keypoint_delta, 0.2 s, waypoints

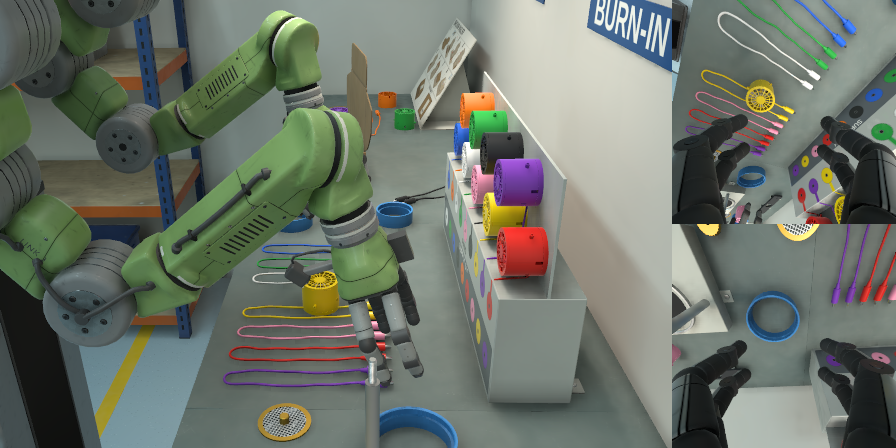R 64 458 637, 34 94 -3, 7 0 100, 81, tips 18 -49 147, 18 48 147, -18 49 146, -18 -48 147. L -17 422 984, 23 96 -13, 86 -14 49, 81, tips 19 48 147, 18 -49 147, -18 -49 147, -18 49 147. Base. Camera 608, -1 43 90, 100 2 0

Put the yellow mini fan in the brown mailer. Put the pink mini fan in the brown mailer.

R529501470501500497498499507t500500500i500500500m500500500r500500500 L495524495479511493484496500t500500500i500501500m500499500r500499500 B500499500
